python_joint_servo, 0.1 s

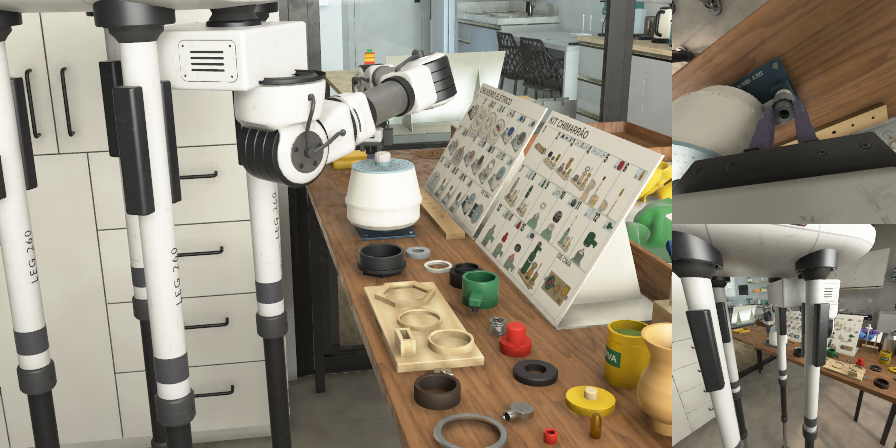R joints -65 100 -102 68 -76 83 117, 147 628 87, 0 0 -100, -25 97 0, 26. Torso joints 610. Base. Camera 764 -1039 527, -38 88 -29, 92 38 -3
arm.servo_j([-1.134, 1.746, -1.777, 1.191, -1.328, 1.446, 2.042])
arm.gripper.move(0.026)
torso.move(0.610)
base.move(0.000, 0.000, 0.000)

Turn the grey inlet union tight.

arm.servo_j([-1.132, 1.750, -1.785, 1.194, -1.322, 1.440, 2.170])
arm.gripper.move(0.016)
